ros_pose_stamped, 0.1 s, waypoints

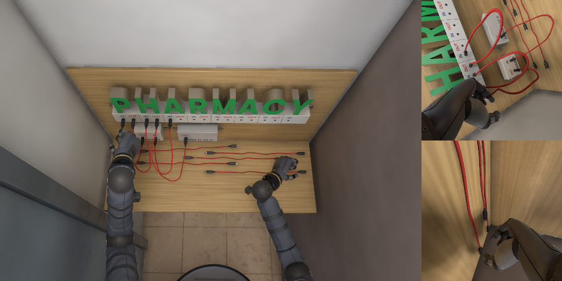R 594 -303 35, 6 -82 -57, 100 2 7, 17, tips 14 24 125, 15 69 125, 6 44 74, -10 40 66, -21 39 59. L 592 328 291, 47 71 -53, -73 65 21, 11, tips 15 -28 124, 15 -65 125, 6 -44 74, -10 -40 66, -21 -40 59. Base. Camera 190 21 1287, 39 1 -92, 2 -100 0
right_pose: {position: {x: 0.5943, y: -0.3030, z: 0.0352}, orientation: {x: 0.633, y: 0.621, z: -0.301, w: 0.352}}
right_gripper: {position: 0.0173}
right_thumb: {thumb_x: 0.0145, thumb_y: 0.0241, thumb_z: 0.1246}
right_index: {index_x: 0.0154, index_y: 0.0690, index_z: 0.1254}
right_middle: {middle_x: 0.0064, middle_y: 0.0438, middle_z: 0.0741}
right_ring: {ring_x: -0.0099, ring_y: 0.0403, ring_z: 0.0663}
right_little: {little_x: -0.0212, little_y: 0.0393, little_z: 0.0594}
left_pose: {position: {x: 0.5919, y: 0.3281, z: 0.2912}, orientation: {x: -0.310, y: 0.817, z: 0.282, w: 0.397}}
left_gripper: {position: 0.0111}
left_thumb: {thumb_x: 0.0149, thumb_y: -0.0283, thumb_z: 0.1245}
left_index: {index_x: 0.0151, index_y: -0.0648, index_z: 0.1249}
left_middle: {middle_x: 0.0063, middle_y: -0.0440, middle_z: 0.0742}
left_ring: {ring_x: -0.0102, ring_y: -0.0400, ring_z: 0.0663}
left_little: {little_x: -0.0211, little_y: -0.0396, little_z: 0.0591}
base: {forward: 0.0000, left: 0.0000, turn_left: 0.000}

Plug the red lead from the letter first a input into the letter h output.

right_pose: {position: {x: 0.5937, y: -0.3250, z: 0.0311}, orientation: {x: 0.631, y: 0.622, z: -0.304, w: 0.349}}
right_gripper: {position: 0.0164}
right_thumb: {thumb_x: 0.0147, thumb_y: 0.0237, thumb_z: 0.1245}
right_index: {index_x: 0.0153, index_y: 0.0691, index_z: 0.1254}
right_middle: {middle_x: 0.0063, middle_y: 0.0430, middle_z: 0.0736}
right_ring: {ring_x: -0.0099, ring_y: 0.0404, ring_z: 0.0646}
right_little: {little_x: -0.0211, little_y: 0.0394, little_z: 0.0600}
left_pose: {position: {x: 0.5795, y: 0.3054, z: 0.3249}, orientation: {x: -0.328, y: 0.803, z: 0.281, w: 0.411}}
left_gripper: {position: 0.0109}
left_thumb: {thumb_x: 0.0145, thumb_y: -0.0286, thumb_z: 0.1244}
left_index: {index_x: 0.0152, index_y: -0.0652, index_z: 0.1251}
left_middle: {middle_x: 0.0058, middle_y: -0.0435, middle_z: 0.0747}
left_ring: {ring_x: -0.0103, ring_y: -0.0399, ring_z: 0.0662}
left_little: {little_x: -0.0214, little_y: -0.0397, little_z: 0.0584}
base: {forward: 0.0003, left: 0.0000, turn_left: 0.000}
